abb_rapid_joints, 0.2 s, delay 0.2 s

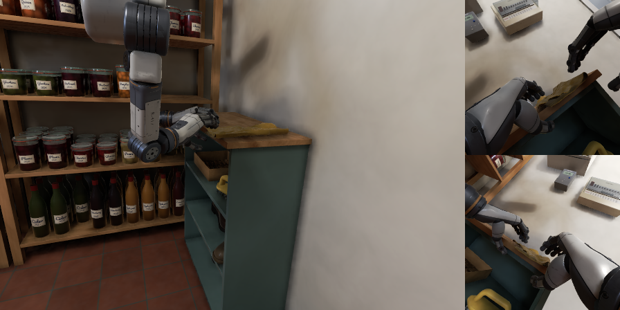R joints -9 37 -82 61 52 86 -20, 202 -122 807, 75 44 -50, 44 24 87, 60, tips 15 9 124, 21 84 125, 4 84 125, -13 85 122, -27 87 109. L joints -7 20 -75 65 57 67 -38, 259 -12 804, 75 -35 -56, -50 25 -83, 60, tips 14 -9 125, 21 -84 125, 4 -84 126, -12 -85 122, -28 -87 109. Torso joints 685. Camera -22 -865 982, 39 88 -29, 92 -39 6
T_ROB_R: MoveAbsJ [-9.0,36.9,-82.1,61.0,52.4,86.2,-20.2], vmax, fine, tool0;
T_ROB_R: g_MoveTo 59.6;
T_ROB_R: Set_thumb [14.9,9.3,124.4];
T_ROB_R: Set_index [21.0,84.1,125.5];
T_ROB_R: Set_middle [3.6,83.9,125.3];
T_ROB_R: Set_ring [-12.6,85.1,121.9];
T_ROB_R: Set_little [-27.4,87.0,109.0];
T_ROB_L: MoveAbsJ [-7.3,19.9,-74.9,65.4,56.5,67.3,-37.9], vmax, fine, tool0;
T_ROB_L: g_MoveTo 60.0;
T_ROB_L: Set_thumb [14.5,-9.3,124.6];
T_ROB_L: Set_index [20.6,-84.4,125.1];
T_ROB_L: Set_middle [3.9,-84.4,125.6];
T_ROB_L: Set_ring [-12.5,-84.8,121.5];
T_ROB_L: Set_little [-27.5,-87.2,109.2];
Set_torso [685.2];

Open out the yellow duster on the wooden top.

T_ROB_R: g_MoveTo 59.2;
T_ROB_R: Set_thumb [15.1,9.6,124.4];
T_ROB_R: Set_index [21.0,84.3,125.5];
T_ROB_R: Set_middle [3.6,84.0,125.3];
T_ROB_R: Set_ring [-12.6,85.3,121.9];
T_ROB_R: Set_little [-27.2,86.3,108.9];
T_ROB_L: MoveAbsJ [-7.7,20.1,-74.7,66.8,56.6,66.8,-38.8], vmax, fine, tool0;
T_ROB_L: g_MoveTo 52.1;
T_ROB_L: Set_thumb [15.5,-13.3,124.6];
T_ROB_L: Set_index [20.6,-79.5,125.1];
T_ROB_L: Set_middle [3.9,-79.4,125.6];
T_ROB_L: Set_ring [-12.5,-79.8,121.5];
T_ROB_L: Set_little [-27.5,-82.2,109.2];
